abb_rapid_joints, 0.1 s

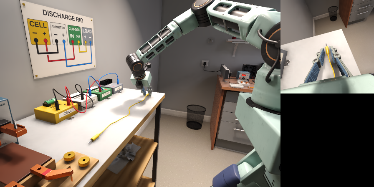R joints -121 -66 -131 95 -106 74 -49, 495 -421 24, -3 -70 -71, -100 4 0, 24. Torso joints 352. Base. Camera 251 452 298, 30 -91 -30, -95 -32 2
MoveAbsJ [-121.2,-65.9,-131.4,94.9,-106.3,74.3,-49.0], vmax, fine, tool0;
g_MoveTo 24.0;
Set_torso [351.6];
Set_base [0.0,0.0,0.0];

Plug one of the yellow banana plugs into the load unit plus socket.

g_MoveTo 0.0;
Set_base [0.1,0.0,0.0];
